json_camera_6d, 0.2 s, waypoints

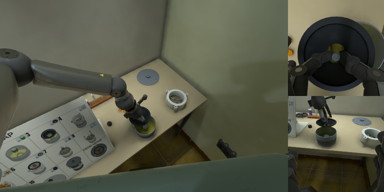R 261 242 498, -64 -47 61, 73 -61 30, 126, tips 0 -75 145, 23 74 147, 0 74 147, -23 74 147. L -26 112 729, 22 40 89, 65 62 -44, 9, tips 0 14 144, 23 -78 145, 0 -12 147, -23 -78 145. Base. Camera 774, 0 -57 -82
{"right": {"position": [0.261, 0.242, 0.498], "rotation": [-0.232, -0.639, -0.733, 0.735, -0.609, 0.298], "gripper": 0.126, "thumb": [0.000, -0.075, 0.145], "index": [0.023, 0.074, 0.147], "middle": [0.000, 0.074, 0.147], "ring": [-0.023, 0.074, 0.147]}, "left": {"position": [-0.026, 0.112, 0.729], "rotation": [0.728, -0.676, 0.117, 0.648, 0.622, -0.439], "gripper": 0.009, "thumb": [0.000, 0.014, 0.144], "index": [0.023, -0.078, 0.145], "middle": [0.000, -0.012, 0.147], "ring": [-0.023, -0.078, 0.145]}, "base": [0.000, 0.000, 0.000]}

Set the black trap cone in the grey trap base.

{"right": {"position": [0.261, 0.242, 0.498], "rotation": [-0.233, -0.639, -0.733, 0.735, -0.610, 0.298], "gripper": 0.126, "thumb": [0.000, -0.075, 0.145], "index": [0.023, 0.074, 0.147], "middle": [0.000, 0.074, 0.147], "ring": [-0.023, 0.074, 0.147]}, "left": {"position": [-0.016, 0.121, 0.723], "rotation": [0.730, -0.673, 0.118, 0.648, 0.629, -0.429], "gripper": 0.000, "thumb": [0.000, 0.005, 0.140], "index": [0.023, -0.077, 0.145], "middle": [0.000, 0.005, 0.140], "ring": [-0.023, -0.077, 0.145]}, "base": [0.000, 0.000, 0.000]}
